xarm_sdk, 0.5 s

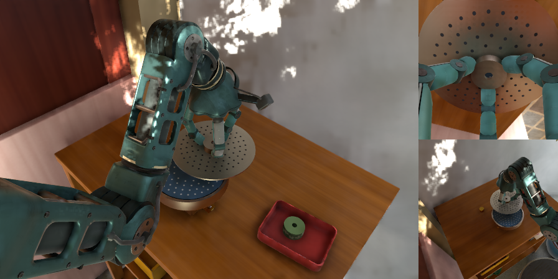R 521 78 141, 1 -1 -100, -98 18 -1, 34, tips 0 -25 152, 23 13 152, -22 12 152. Camera 152 -213 583, 57 46 -68, 64 -77 0
arm.set_servo_cartesian([520.8, 77.5, 141.4, -179.3, -0.2, -100.2])
arm.set_gripper_position(196)
arm.move_thumb(0.0, -24.9, 152.0)
arm.move_index(22.6, 13.1, 151.6)
arm.move_middle(-21.6, 12.5, 151.7)

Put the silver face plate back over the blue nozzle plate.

arm.set_servo_cartesian([474.2, 103.2, 126.4, -179.8, 0.1, -96.1])
arm.set_gripper_position(112)
arm.move_thumb(0.0, -2.9, 142.0)
arm.move_index(-3.4, 0.1, 137.6)
arm.move_middle(5.4, -1.5, 136.6)
